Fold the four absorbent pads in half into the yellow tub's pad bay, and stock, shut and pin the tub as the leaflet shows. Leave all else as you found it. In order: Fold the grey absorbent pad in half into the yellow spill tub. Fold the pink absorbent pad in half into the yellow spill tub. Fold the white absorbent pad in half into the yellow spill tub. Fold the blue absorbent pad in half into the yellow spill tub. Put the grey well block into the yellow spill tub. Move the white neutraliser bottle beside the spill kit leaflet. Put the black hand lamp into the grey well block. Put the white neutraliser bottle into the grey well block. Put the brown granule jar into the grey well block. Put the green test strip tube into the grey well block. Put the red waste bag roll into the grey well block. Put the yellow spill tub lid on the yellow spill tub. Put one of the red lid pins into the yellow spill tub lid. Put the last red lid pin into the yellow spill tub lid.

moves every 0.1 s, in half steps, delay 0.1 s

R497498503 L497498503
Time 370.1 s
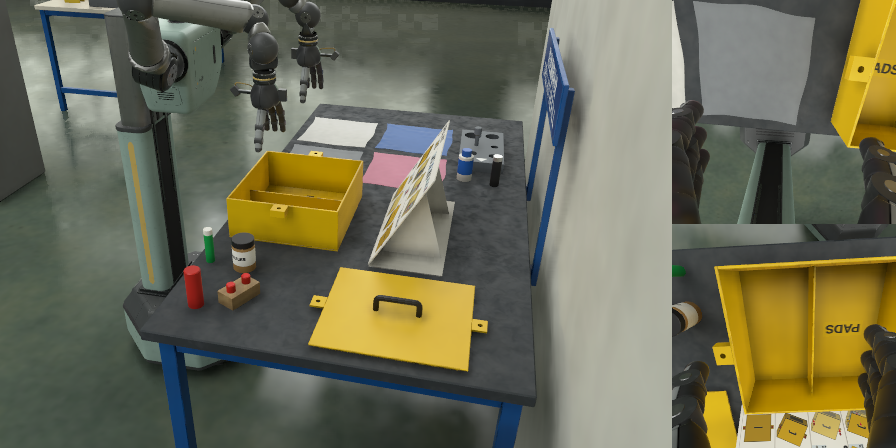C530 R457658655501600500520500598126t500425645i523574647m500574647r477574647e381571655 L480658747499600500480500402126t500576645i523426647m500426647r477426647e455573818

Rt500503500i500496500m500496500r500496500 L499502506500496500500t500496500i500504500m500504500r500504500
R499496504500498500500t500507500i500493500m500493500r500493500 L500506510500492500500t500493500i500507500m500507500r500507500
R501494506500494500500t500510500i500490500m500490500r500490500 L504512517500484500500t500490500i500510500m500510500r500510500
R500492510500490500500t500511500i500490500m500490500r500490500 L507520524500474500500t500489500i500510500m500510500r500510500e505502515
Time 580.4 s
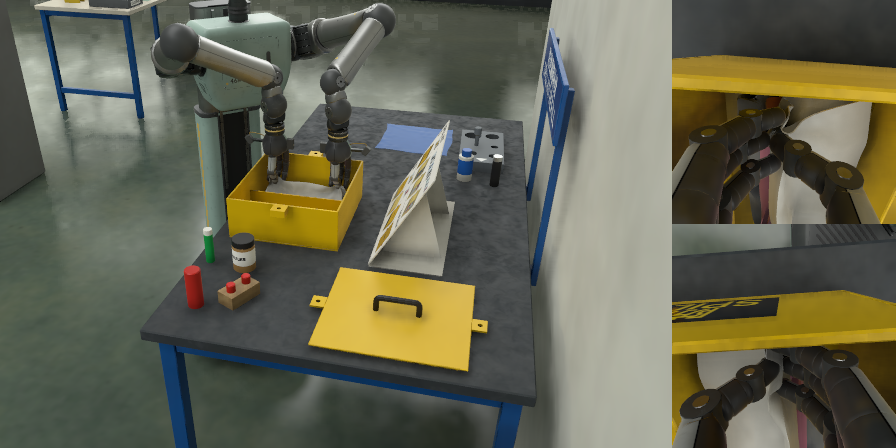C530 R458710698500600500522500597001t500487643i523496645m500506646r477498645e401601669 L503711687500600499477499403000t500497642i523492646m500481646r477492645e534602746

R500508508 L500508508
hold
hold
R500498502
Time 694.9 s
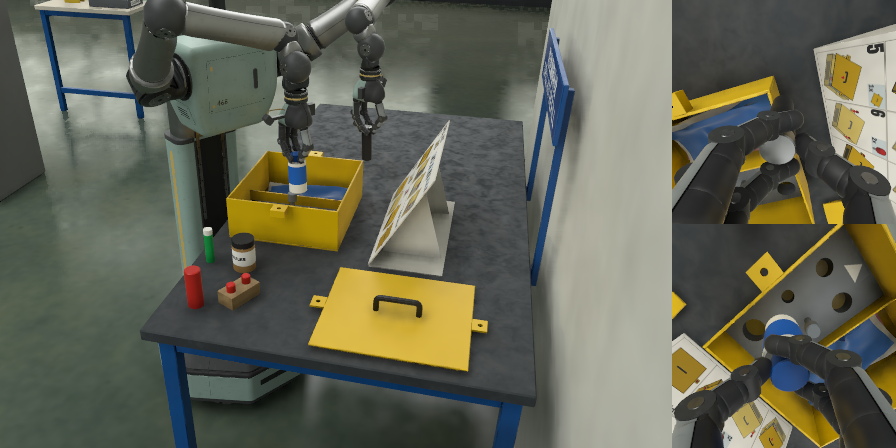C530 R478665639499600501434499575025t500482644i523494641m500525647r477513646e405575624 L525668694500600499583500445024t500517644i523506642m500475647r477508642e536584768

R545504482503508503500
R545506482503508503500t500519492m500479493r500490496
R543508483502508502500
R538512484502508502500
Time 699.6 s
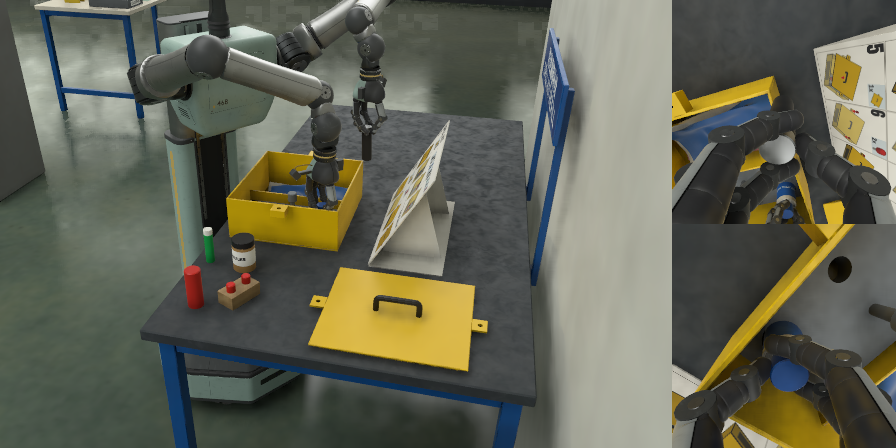C530 R494700632496600505445493583025t500482644i523494641m500524647r477513646e427597622 L526668694500600499583500445024t500517644i523506642m500475647r477508642e536584768

R498500502
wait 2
Rt500509497m500489497r500495498
Rt500501500m500499500r500499500
Rt500499500i500501500m500501500r500501500
hold
Rt500499500i500502500m500501500r500501500
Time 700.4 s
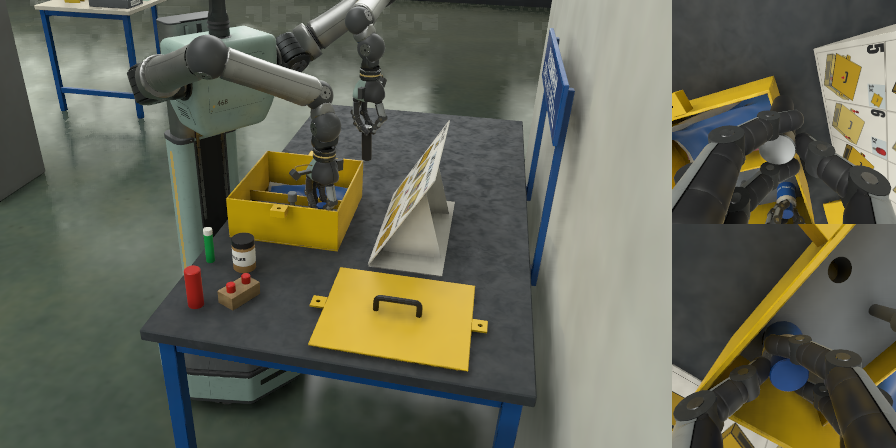C530 R494700632496600505445494583028t500480645i523494641m500526648r477514646e427598622 L525668694500600499583500445024t500517644i523506642m500475647r477508642e536584768

Rm500501500r500501500
Rt500495500i500506501m500505500r500506500
Rt500490500i500517503m500507499r500513500
Rt500488500i500519504
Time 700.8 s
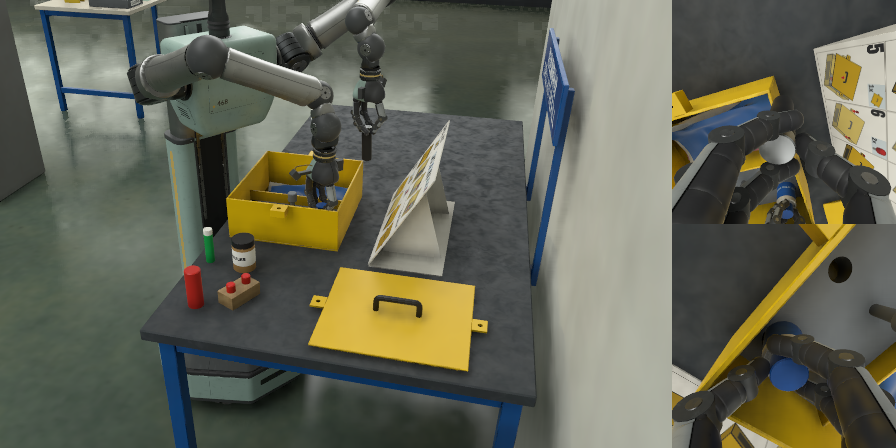C530 R494700632496600505445494583031t500479645i523497641m500528648r477516646e427598622 L526668694500600499583500445024t500517644i523506642m500475647r477508642e536584768

Rt500491500i500520504m500502499r500507500
Rt500496500i500518503m500499500
Rm500497500
Rm500497500
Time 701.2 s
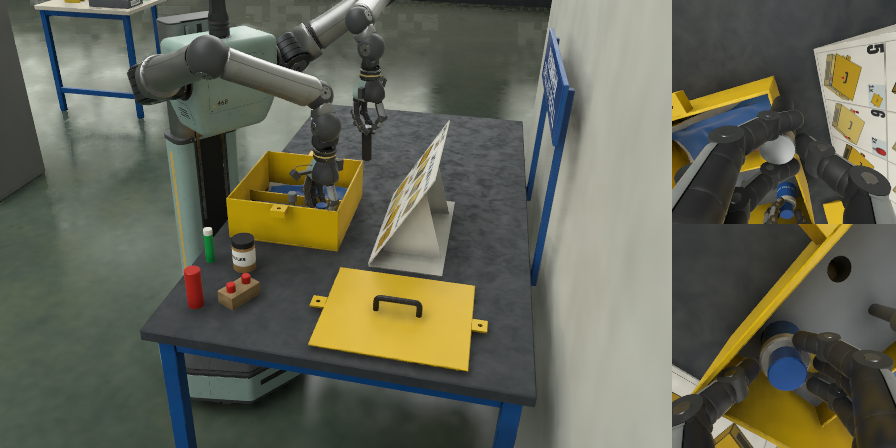C530 R494700632496600505445494583045t500470645i523519646m500532647r477526646e427598622 L526668694500600499583500445024t500517644i523506642m500475647r477508642e536584768

Rm500497500
Rm500497500
R496500499i500501500m500497500
R496500501
R494498501t500499501
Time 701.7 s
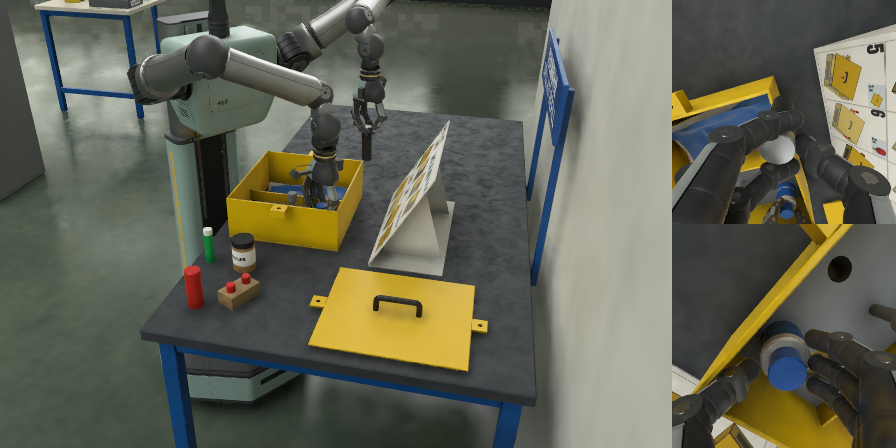C530 R494700632496600505445494583040t500470645i523526647m500528647r477526646e427598622 L526668694500600499583500445024t500517644i523506642m500475647r477508642e536584768

R493498503t500500501m500499500
hold
R495500503
Rt500501500
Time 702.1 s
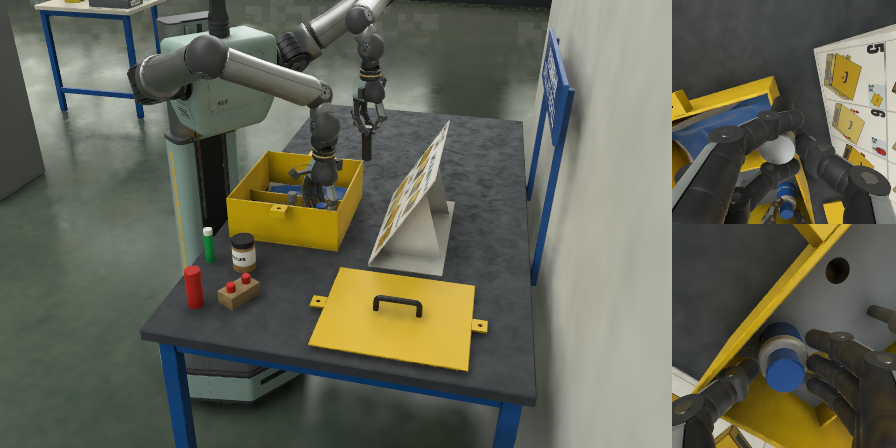C530 R494700632496600505445494583040t500469645i523526647m500527647r477526646e427597621 L525668694500600499583500445024t500517644i523506642m500475647r477508642e536584768

R497498503
Rt500502499
R496496501
R496492501
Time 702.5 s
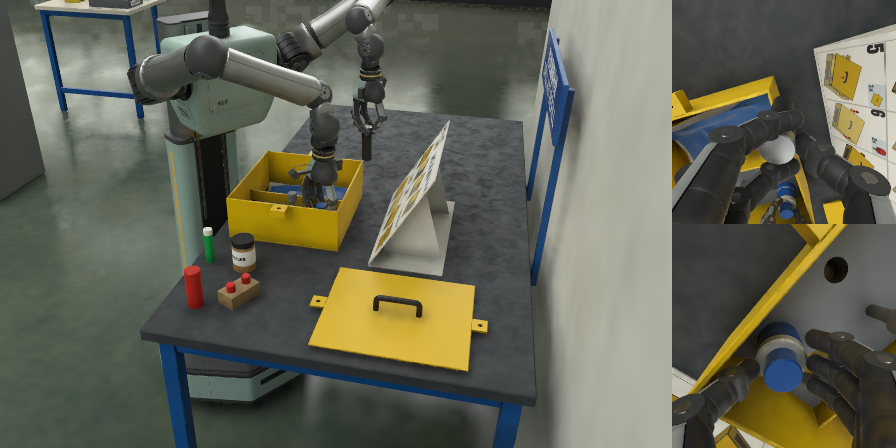C530 R493700633496600505445494583038t500470645i523526647m500527647r477526646e427598621 L526668694500600499583500445024t500517644i523506642m500475647r477508642e536584768

R498484500t500501500
R498474500
R498468500
R496466499
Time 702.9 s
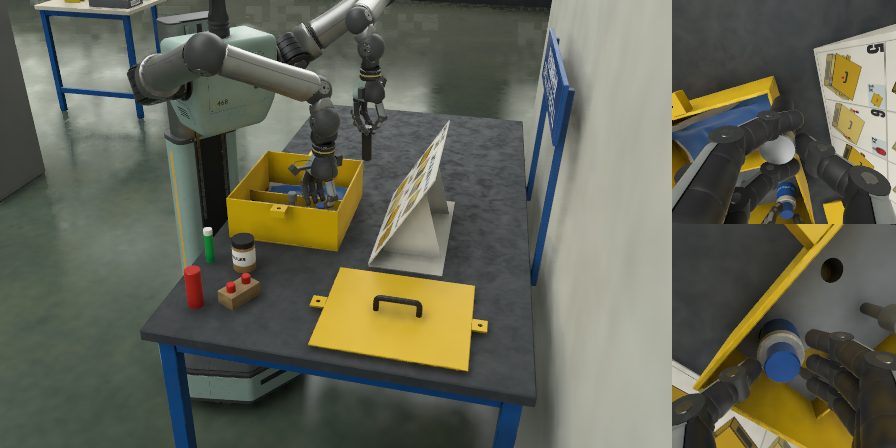C530 R493696633496600505445494583037t500471645i523526647m500527647r477526646e426596622 L526668694500600499583500445024t500517644i523506642m500475647r477508642e536584768

R496468501
R498468502
R498474500
R498480500
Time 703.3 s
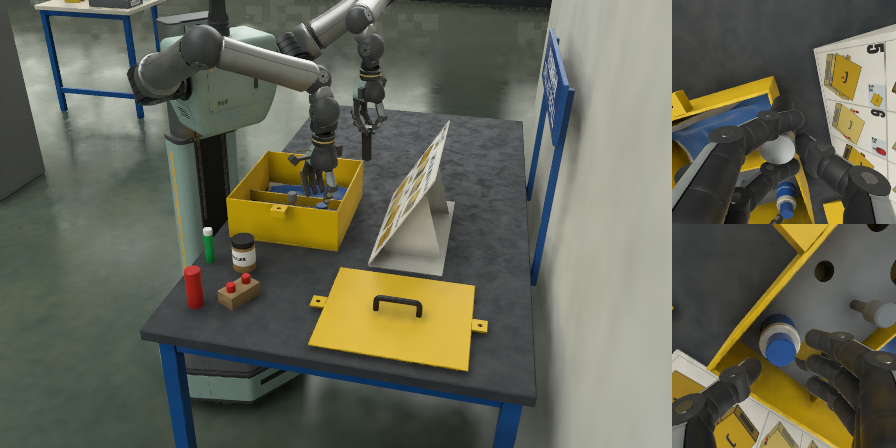C530 R493689633496600505445494583037t500472645i523526647m500527647r477526646e424592623 L525668694500600499583500445024t500517644i523506642m500475647r477508642e536584768

R498488502
hold
hold
hold
R489494495498502500500t500497500i500504500m500504500r500504500
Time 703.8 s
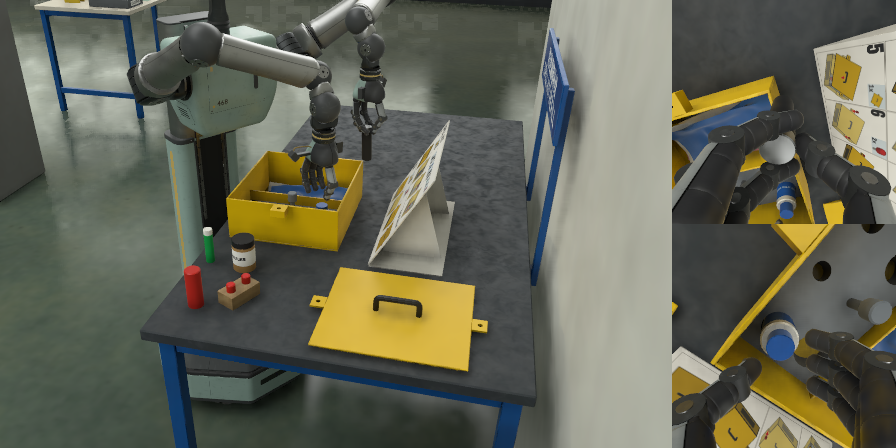C530 R494687633496600505445493583037t500472645i523526647m500527647r477526646e424591623 L526668694500600499583500445024t500517644i523506642m500475647r477508642e536584768

R480490489497502497500t500493500i500507500m500507500r500508500
R466482480495504495500t500490500i500510500m500510500r500510500e464480486
R452480469493504494500t500488500i500512500m500511500r500511500
R438484459495504497500t500487500i500512500m500512500r500512500
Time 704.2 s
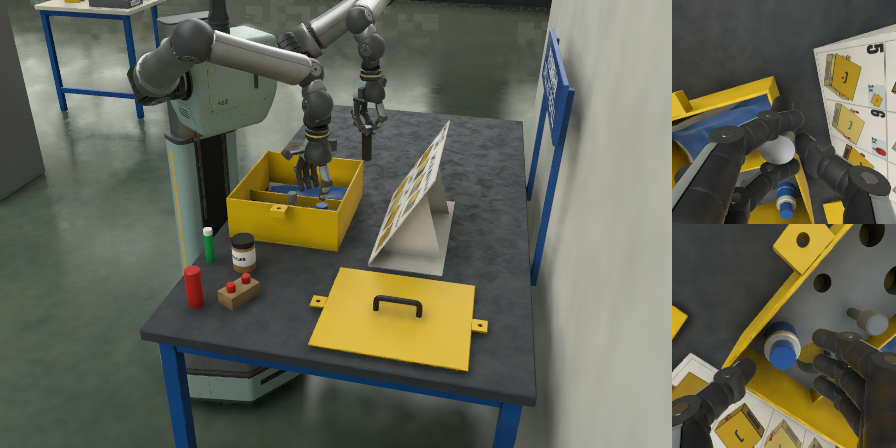C530 R489685629499600502447497584051t500465645i523534647m500534647r477534646e419588621 L526668694500600499583500445024t500517644i523506642m500475647r477508642e536584768

R429494453t500488500i500512500m500511500r500511500
R429498451500502500500i500508500m500508500r500508500
R429500451500504500500
R429500451
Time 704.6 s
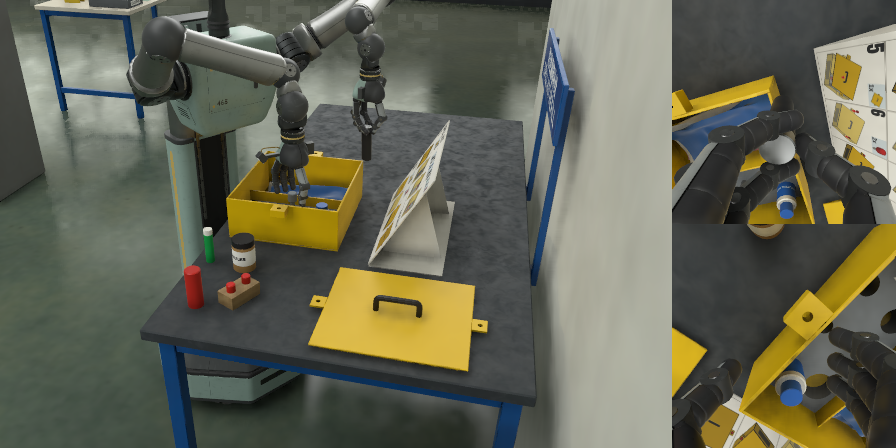C530 R474684619500600501448499586074t500453645i523546647m500546647r477546646e405586615 L525668694500600499583500445024t500517644i523506642m500475647r477508642e536584768

R427500451500502500500e437498481
R427500451500502500500e438498486
R429500451500504500500e440502486
R435506454
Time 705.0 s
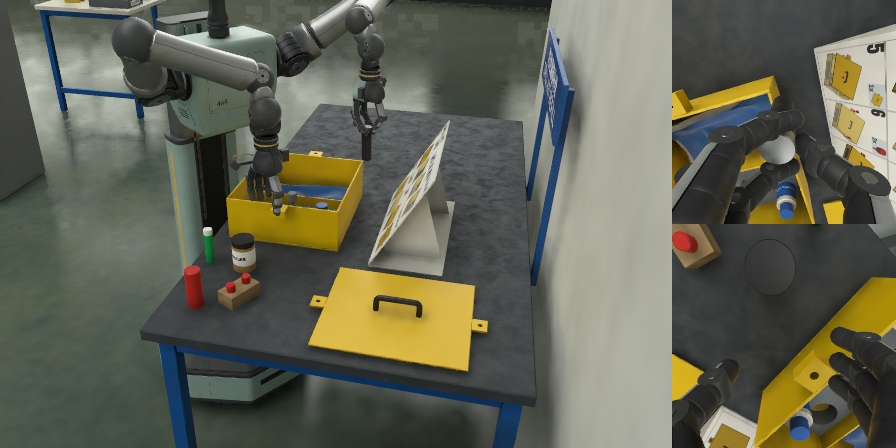C530 R459684608500600501450500587077t500452645i523547647m500547647r477547646e390586610 L525668694500600499583500445024t500517644i523506642m500475647r477508642e536584768

R441514460e453522481
R455526471e466536476
R468534480e480536479
R478536487
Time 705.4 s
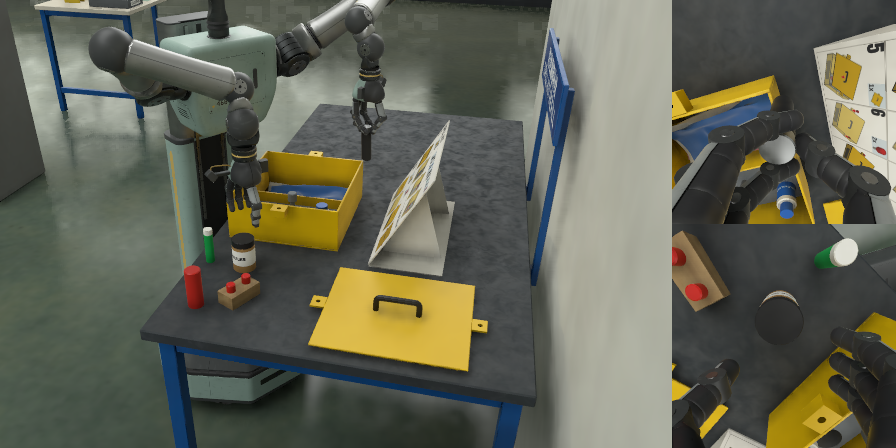C530 R448689600500600501451499587077t500452645i523547647m500547647r477547646e378590606 L525668694500600499583500445024t500517644i523506642m500475647r477508642e536584768

R483532492
R489522495
R492514498
hold
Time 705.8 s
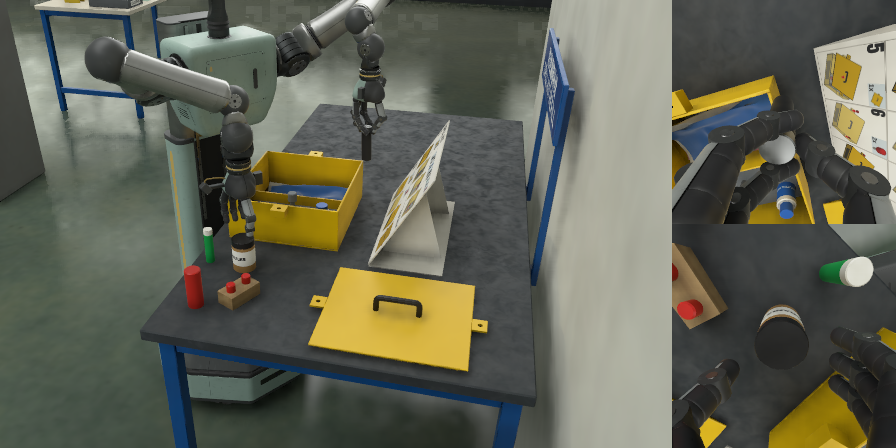C530 R445695598500600501451499587077t500452645i523547647m500547647r477547646e376595603 L525668694500600499583500445024t500517644i523506642m500475647r477508642e536584768

R498502502
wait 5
R500498502
hold
R500498502
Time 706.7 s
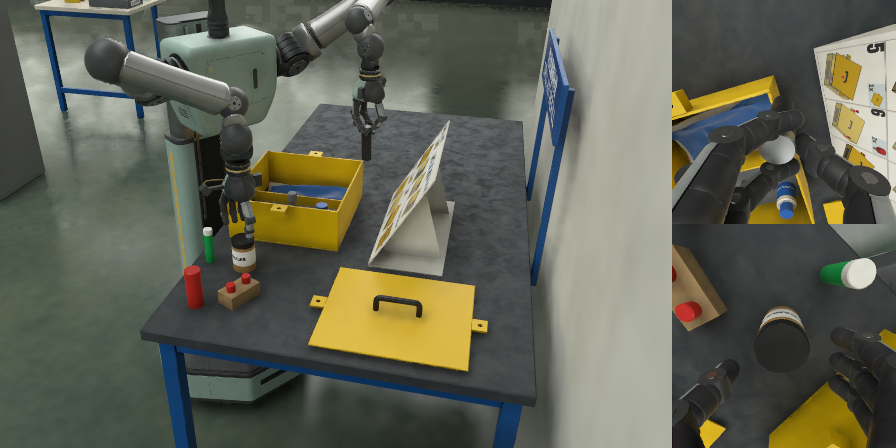C530 R445696598500600500451499587077t500452645i523547647m500547647r477547646e376595603 L525668694500600499583500445024t500517644i523506642m500475647r477508642e536584768

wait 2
R498502502t500502500i500497500m500497500r500497500
R498506502t500505500i500498500m500498500
R498514502t500502500i500499500m500499500r500498500
R498520500t500501500i500499500m500499500r500499500e506520491
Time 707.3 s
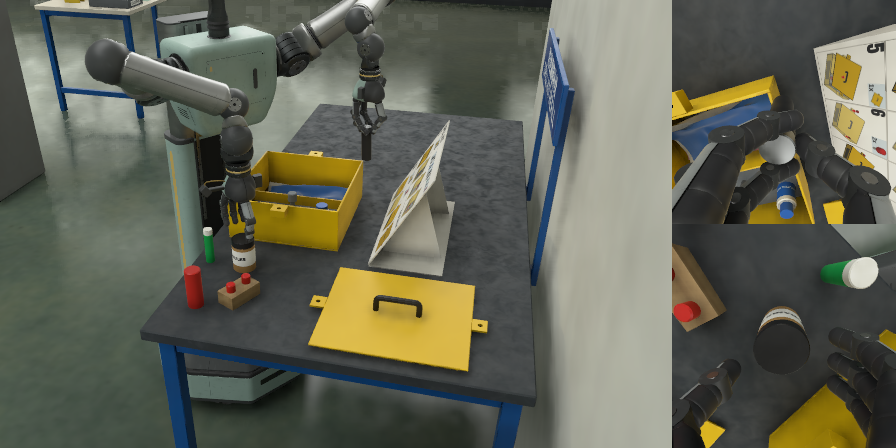C530 R445697598500600500451500587073t500454645i523545647m500545647r477545646e376596603 L525668694500600499583500445024t500517644i523506642m500475647r477508642e536584768

R496524499e505528489
R496524499e505528489
R496524499i500499500
R498522500
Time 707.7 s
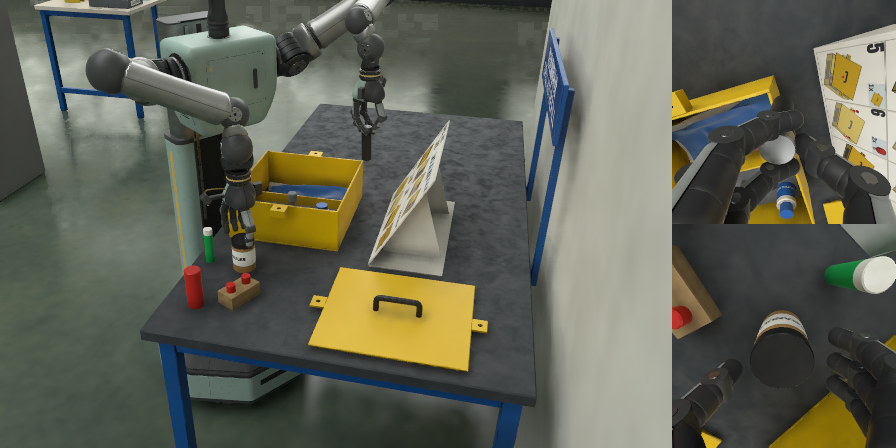C530 R445702598500600501451499587072t500454645i523545647m500545647r477544646e377600601 L525668694500600499583500445024t500517644i523506642m500475647r477508642e536584768

R498516502
R498510502
hold
hold
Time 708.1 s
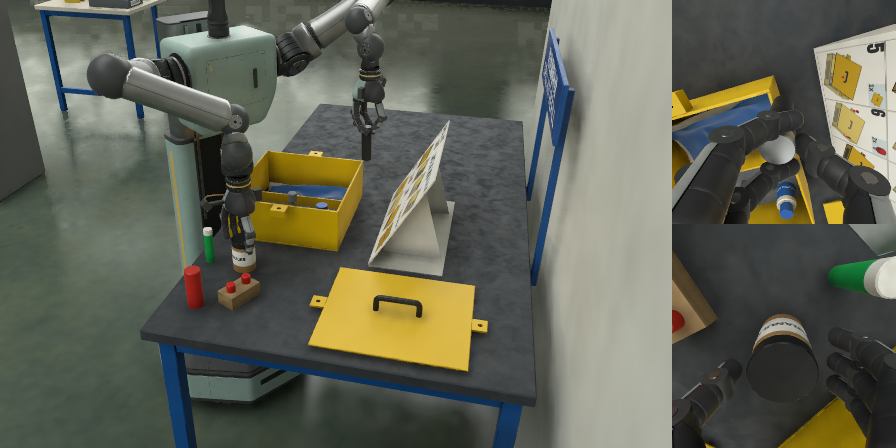C530 R444706597500600500451499587072t500454645i523544647m500545647r477544646e377603600 L525668694500600499583500445024t500517644i523506642m500475647r477508642e536584768

hold
Rt500503500i500497500m500497500r500496500
Rt500505500i500495500m500495500r500495500
Rr500495500
Rt500505500i500495500m500495500r500495500
Rt500505500i500495500m500495500r500495500
Rt500505500i500495500m500495500r500495500
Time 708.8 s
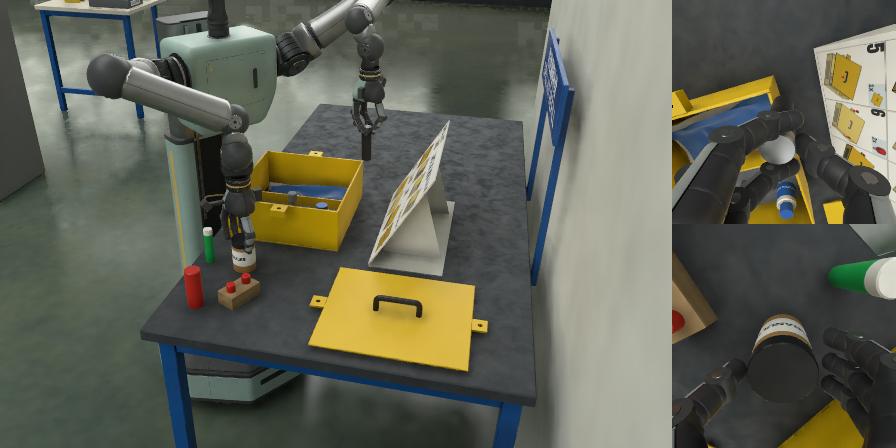C530 R444706597500600500451499587063t500459645i523540647m500540647r477539646e377603600 L525668694500600499583500445024t500517644i523506642m500475647r477508642e536584768

Rt500505500i500495500m500495500r500495500
Rt500505500i500495500m500495500r500495500
Rt500499500i500495500m500495500r500495500
Rt500499500i500495500m500499500r500495500
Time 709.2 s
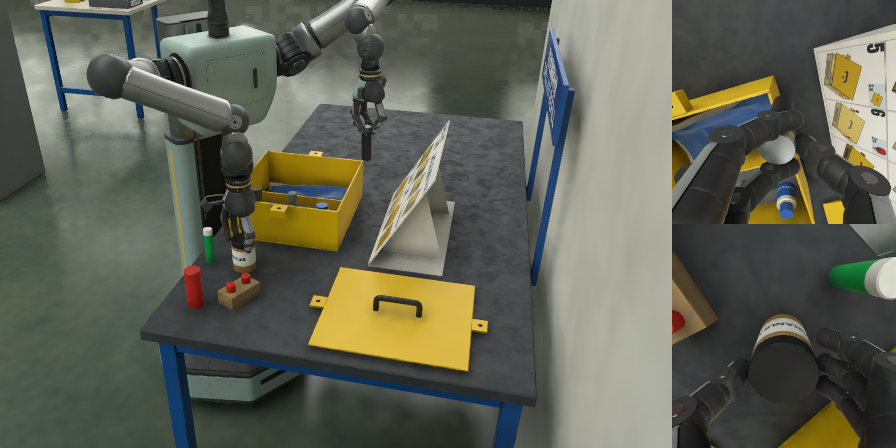C530 R444706597500600500451500587054t500463645i523534647m500535647r477534646e377603600 L525668694500600499583500445024t500517644i523506642m500475647r477508642e536584768

Ri500495500r500495500
Ri500494500r500495500
Ri500494500r500495500
Ri500494500r500495500
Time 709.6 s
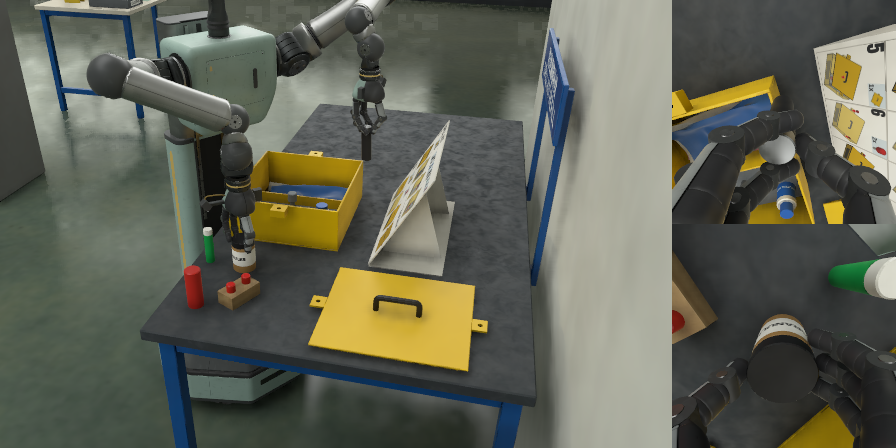C530 R444706597500600500451499587055t500461645i523527647m500535647r477528646e377603600 L525668694500600499583500445024t500517644i523506642m500475647r477508642e536584768

Ri500494500r500501500
Ri500494500r500501500
Rt500505499i500498499m500497499r500497499
Rt500516497i500493497m500492498r500491498
Rt500526494i500488496m500487498r500486497
Rt500528492i500486495m500486497r500486496
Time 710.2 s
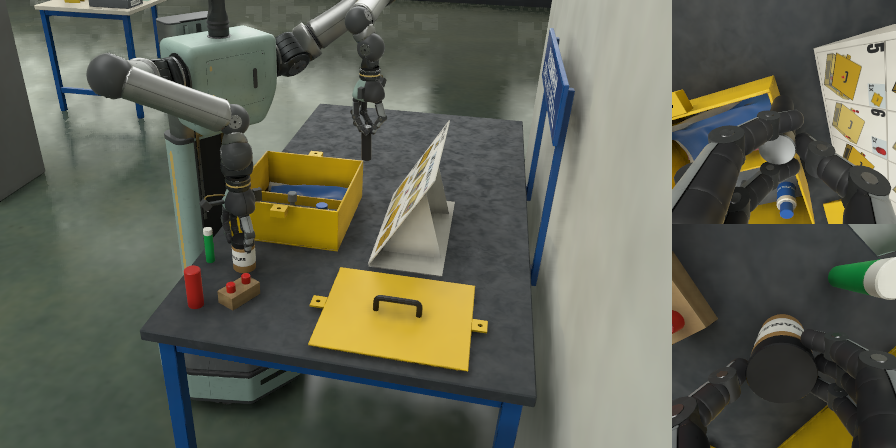C530 R444706597500600501451499587052t500463645i523522646m500533646r477526646e377603600 L525668694500600499583500445024t500517644i523506642m500475647r477508642e536584768

Rt500528492i500485496m500485497r500485496
Rm500484497r500484496
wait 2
R500496502
R500492502
R500482502
R500474502
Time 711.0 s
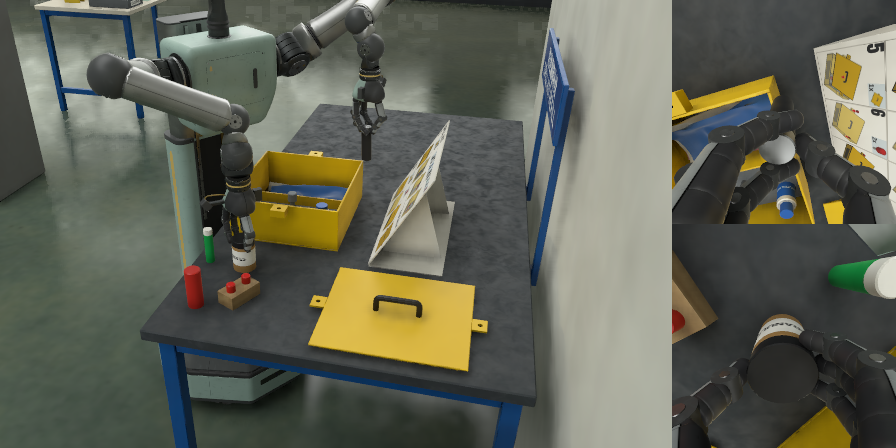C530 R444705597500600501451499587051t500464645i523522647m500533647r477525647e377603600 L525668694500600499583500445024t500517644i523506642m500475647r477508642e536584768

R500456502
R500440502
R502432502
R503430503
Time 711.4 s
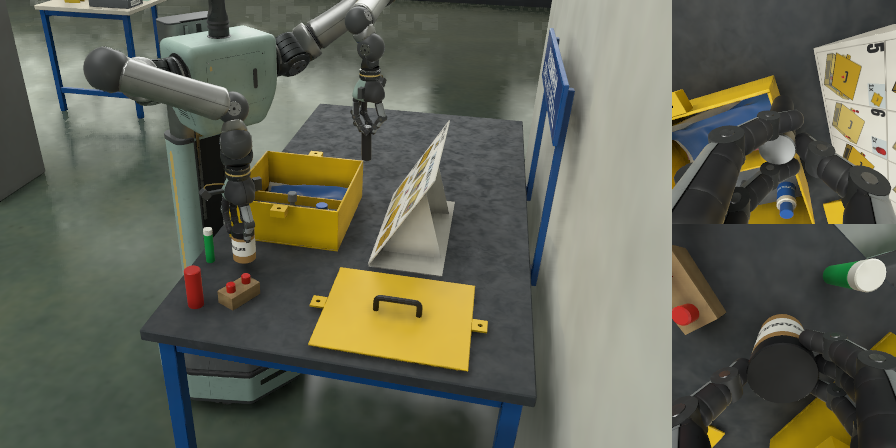C530 R445697597500600500451500587051t500464645i523522647m500533647r477525647e375599601 L525668694500600499583500445024t500517644i523506642m500475647r477508642e536584768

R503430503e502466517
R503432503e504464519
R502434502e503462521
R502438502e506456526
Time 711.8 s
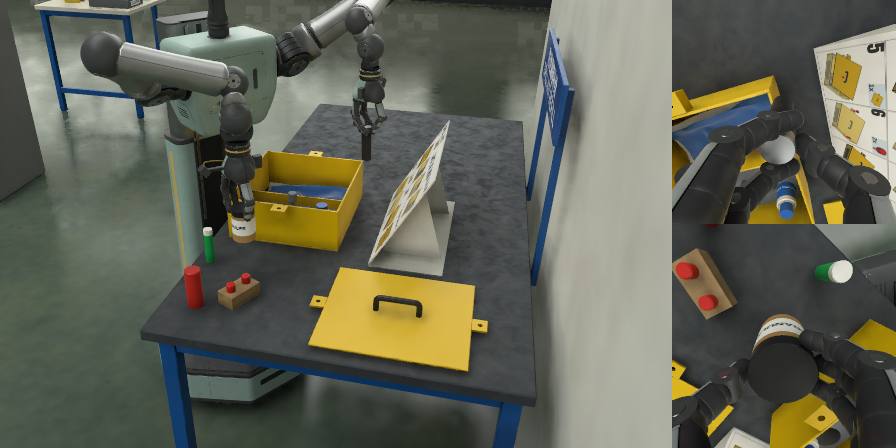C530 R446682598500600500451500587050t500464645i523521647m500533647r477525647e374591605 L525668694500600499583500445024t500517644i523506642m500475647r477508642e536584768

R500452502e508464520
R500468502e508480512
R500486502
R500496502500502500500
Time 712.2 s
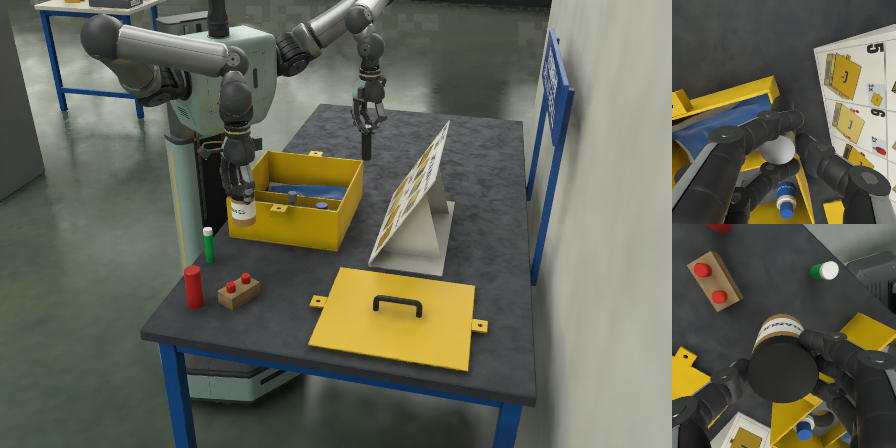C530 R446671598500600501451499587050t500464645i523521647m500533647r477525647e374584609 L525668694500600499583500445024t500517644i523506642m500475647r477508642e536584768

R498498502
hold
hold
hold
R508498512
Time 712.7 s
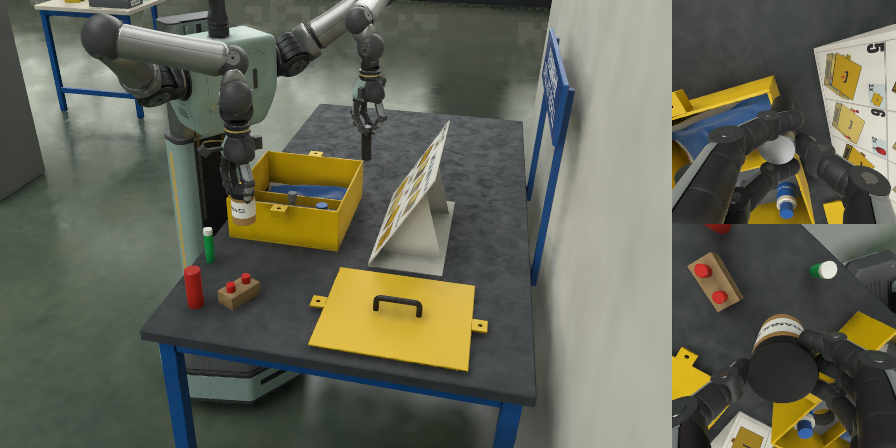C530 R446671598500600501452499588050t500464645i523521647m500533647r477525647e374584609 L525668694500600499583500445024t500517644i523506642m500475647r477508642e536584768

R521498523
R539498544500498500500
R552496559
R560496569
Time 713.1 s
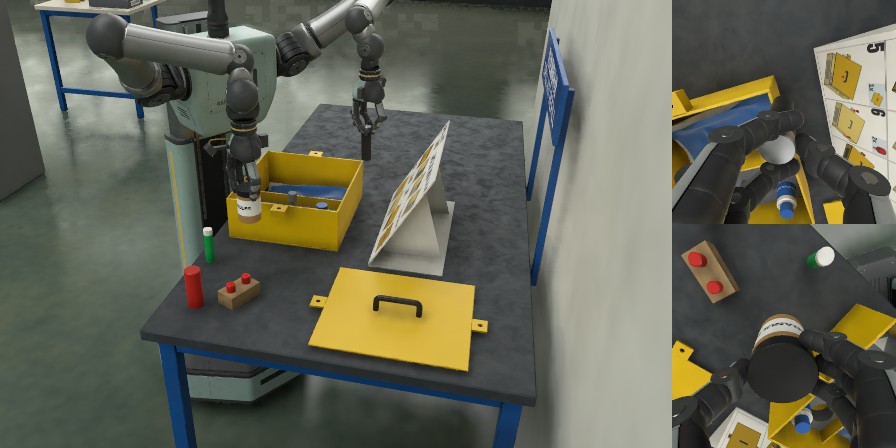C530 R451671603500600501451499587050t500464645i523521647m500533647r477525647e378584610 L525668694500600499583500445024t500517644i523506642m500475647r477508642e536584768

R564498572e572490518
R564498572500498500500e573490523
R564496572e575496523
R564496570e574498525
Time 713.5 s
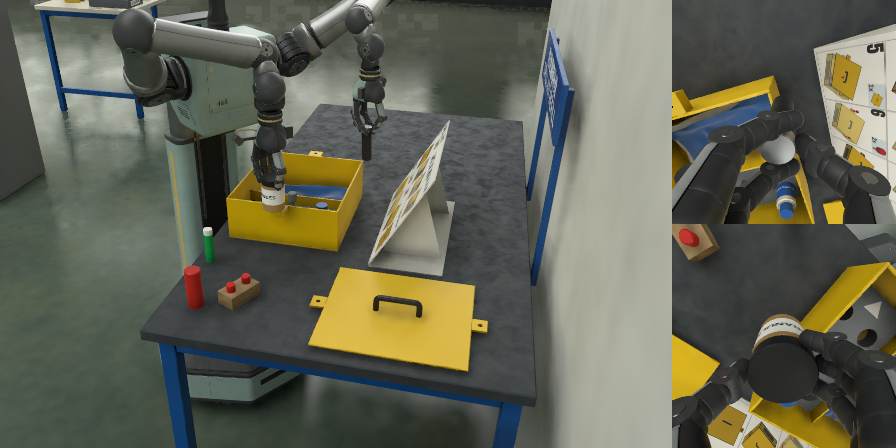C530 R465671618499600500451499587050t500464645i523521647m500533647r477525647e392581613 L525668694500600499583500445024t500517644i523506642m500475647r477508642e536584768

R562498570502500500500e573500529
R564498572e574502533
R564498572500498500500e573502539
R562498570e570504543
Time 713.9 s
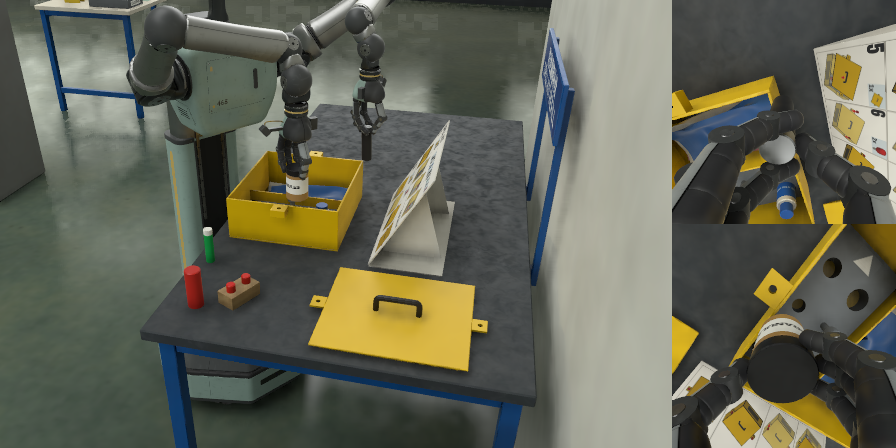C530 R479671633498600501450498587050t500464645i523521647m500533647r477525647e408581620 L525668694500600499583500445024t500517644i523506642m500475647r477508642e536584768

R561500567e566508542
R549508556e558512536
R537520543e547516527
R519530523
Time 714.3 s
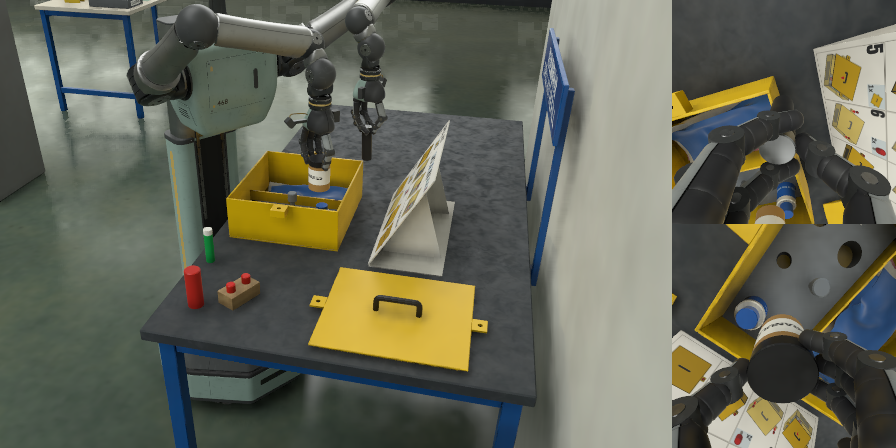C530 R493672648498600501450498586050t500464645i523521647m500533647r477525647e422582629 L526668694500600499583500445024t500517644i523506642m500475647r477508642e536584768

R505536507
R496538501500498498500
R496538501
R498538502
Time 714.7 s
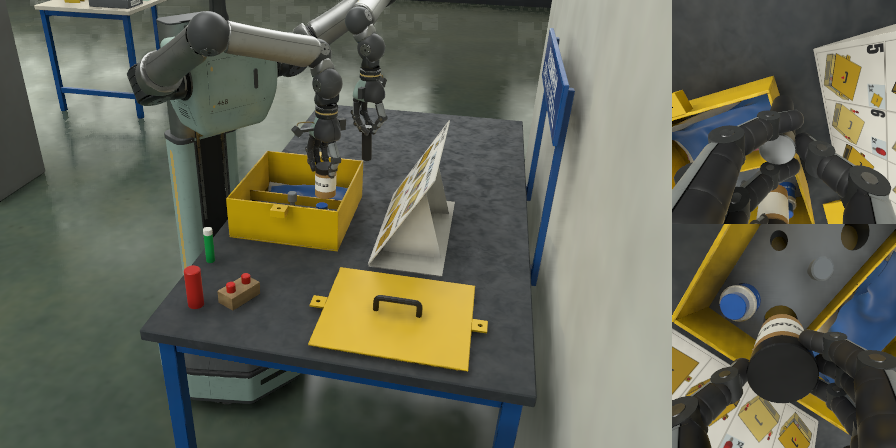C530 R496680651498600501449498586050t500464645i523521647m500533647r477525647e427587629 L525668694500600499583500445024t500517644i523506642m500475647r477508642e536584768

R497538503
R498536502
R498534502
R498524502
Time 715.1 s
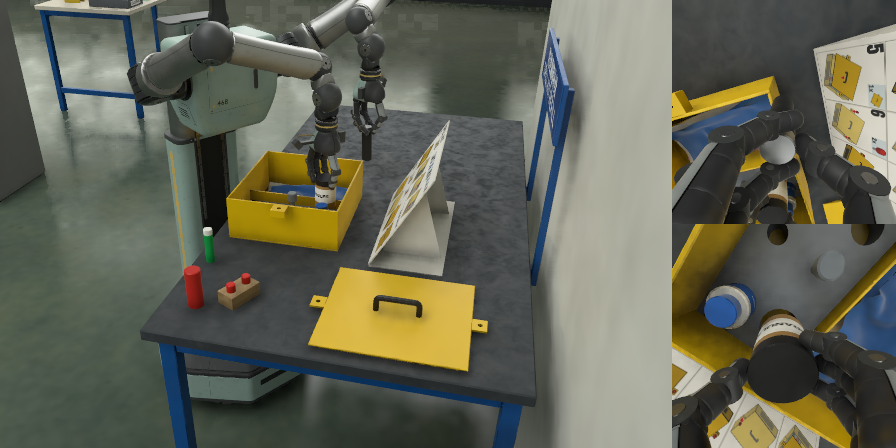C530 R496689651498600501449498586050t500464645i523521647m500533647r477525647e429592627 L526668694500600499583500445024t500517644i523506642m500475647r477508642e536584768

R496514501
R496504499
hold
hold
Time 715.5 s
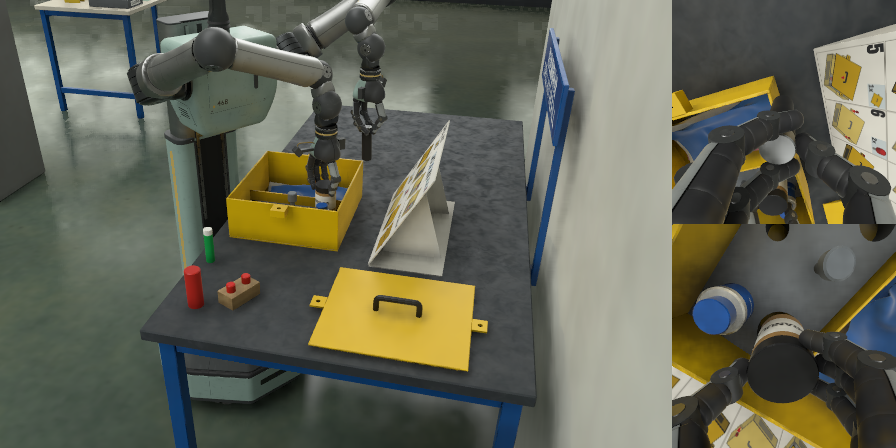C530 R496693651498600501449498586050t500464645i523521647m500533647r477525647e430594627 L526668694500600499583500445024t500517644i523506642m500475647r477508642e536584768

hold
hold
hold
R496498499
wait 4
R498500500
R498504500
R500506498
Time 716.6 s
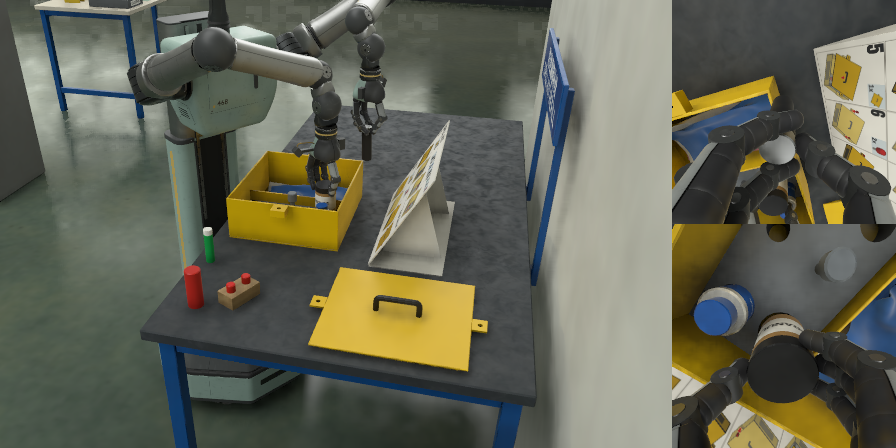C530 R496693651499600501449498586050t500464645i523521647m500533647r477525647e430594626 L526668694500600499583500445024t500517644i523506642m500475647r477508642e536584768

R500508498
R498508500
R496508501
R496506501
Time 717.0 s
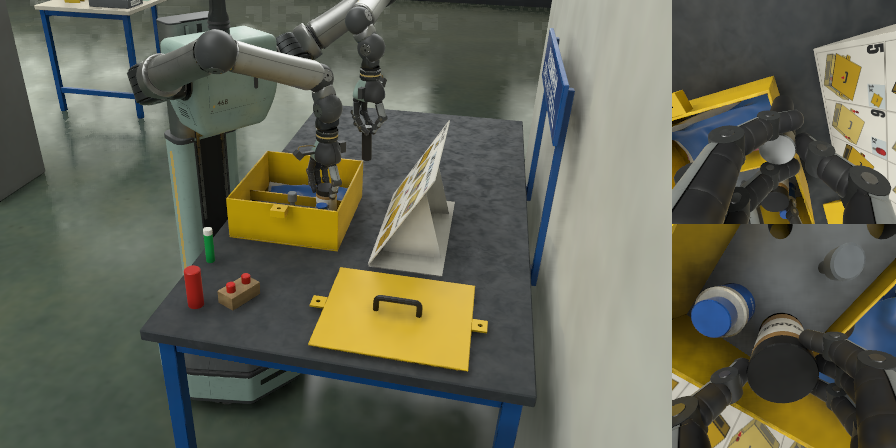C530 R496695650498600501449498586050t500464645i523521647m500533647r477525647e431596626 L526668694500600499583500445024t500517644i523506642m500475647r477508642e536584768

R498504500
R498502500
hold
hold
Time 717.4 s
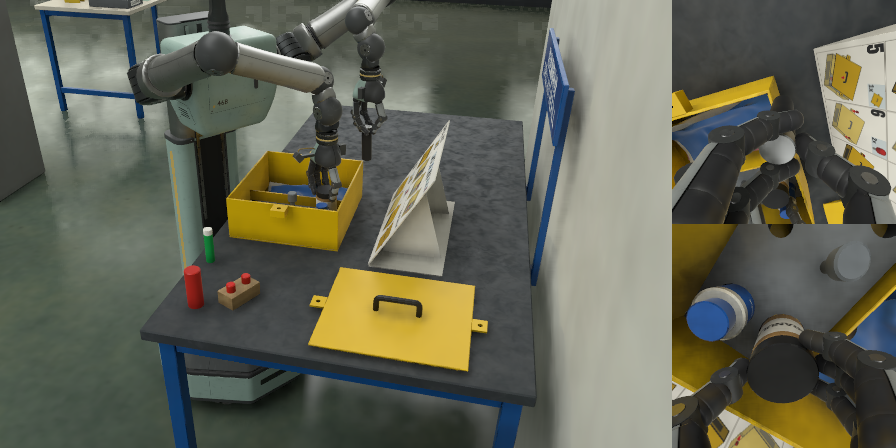C530 R496697650498600501449498586050t500464645i523521647m500533647r477525647e431597626 L525668694500600499583500445024t500517644i523506642m500475647r477508642e536584768

hold
R496500501
R498504502
R498508502
R498512502
